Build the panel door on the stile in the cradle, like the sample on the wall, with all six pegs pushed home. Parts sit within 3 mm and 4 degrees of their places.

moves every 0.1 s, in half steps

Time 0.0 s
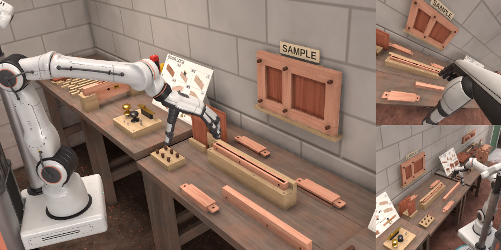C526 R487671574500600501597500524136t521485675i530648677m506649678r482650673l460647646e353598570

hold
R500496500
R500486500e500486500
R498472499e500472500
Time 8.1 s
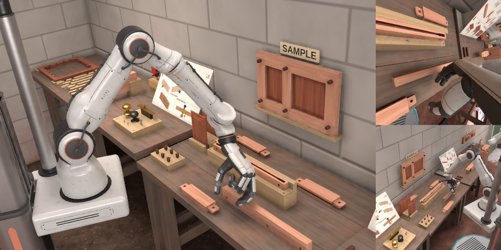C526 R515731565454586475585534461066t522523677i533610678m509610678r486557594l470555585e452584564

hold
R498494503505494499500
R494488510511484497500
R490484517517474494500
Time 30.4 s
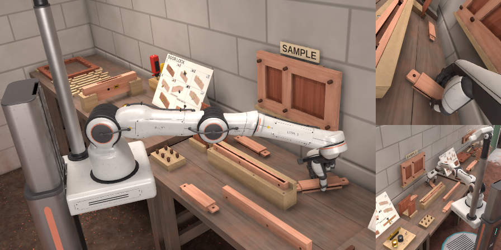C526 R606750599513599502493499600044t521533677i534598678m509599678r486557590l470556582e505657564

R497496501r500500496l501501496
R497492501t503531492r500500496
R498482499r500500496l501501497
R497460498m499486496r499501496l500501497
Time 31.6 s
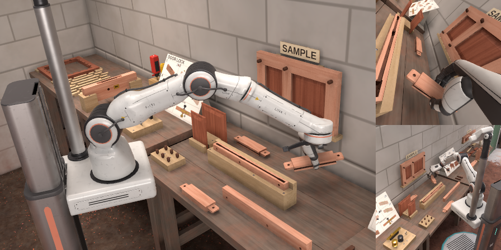C526 R599722599524595519498481598043t522533677i534598678m509599678r486560580l469559572e499615559

R444444509517498487500r500502499
R438454515516496484500
R435460520516494481500
R433466528514494480500
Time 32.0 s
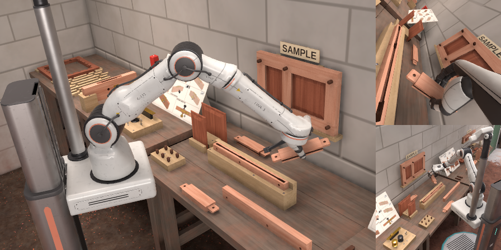C526 R585710603538587532492469595043t522533677i534598678m509599678r486561579l469560572e490598557

R435470532515492479500
R435476536513492478500
R437480537511492477500
R435482540511492474500
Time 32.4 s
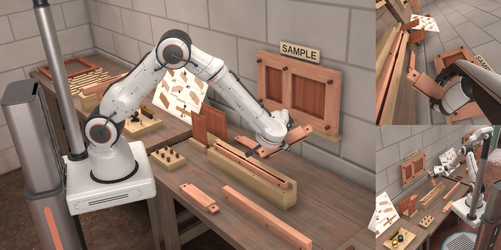C526 R572704612551575541481463591043t522533677i534598678m509599678r486561579l469560572e482588559

R434484542510492471500
R431486543510492471500
R430488545510492471500
R431490547508492470500
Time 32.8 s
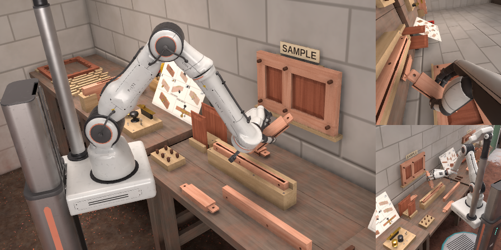C526 R558701622565559548469463588043t522533677i534598678m509599678r486561579l469560572e477583562

R430492549508494467500
R426492552507494465500
R421494551507494465500
R419494552506494462500
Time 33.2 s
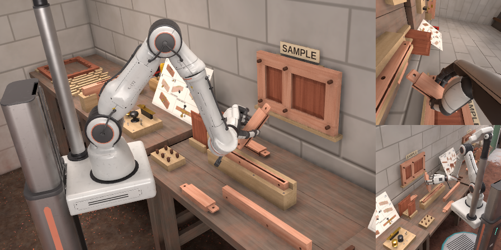C526 R543698633576538552457469585043t522533677i534598678m509599678r486561579l469560572e475582567

R418494554505494459500
R411494557505494456500
R408496558503494455500
R405498556502494453500
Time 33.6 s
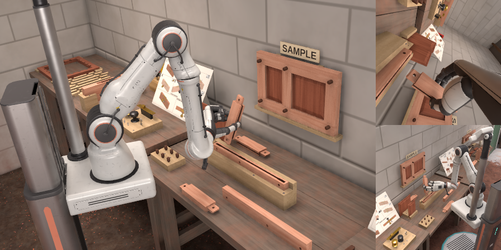C526 R524696646583511555447484583043t522534677i534598678m509599678r486561579l469560572e478585577

R410502551501494454500
R422512542500494461500
R442520531500496468500
R469522514501498482500
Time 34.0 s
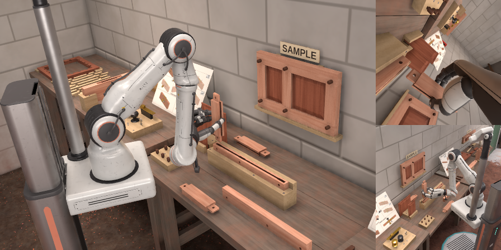C526 R509698654582489557443499582043t522534677i534598678m509599678r486561579l469560572e483596591

R489518503
R499510497500498500500
hold
hold
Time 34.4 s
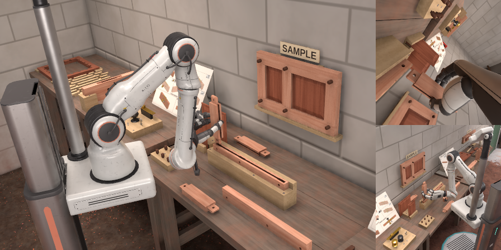C526 R509700654581488557442500582043t522534677i534598678m509599678r486561579l469560572e485600593

hold
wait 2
R501496498
hold
R499498497
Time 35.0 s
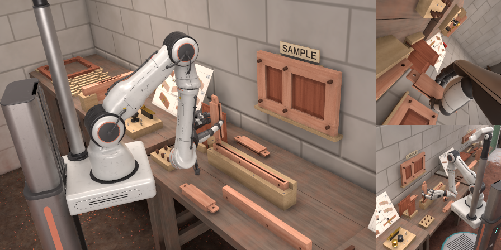C526 R509700654581488557442500582043t522534677i534598678m509599678r486561579l469560572e485599593

hold
hold
R499500497503498499500
R500502496503496499500
R500504496503496499500
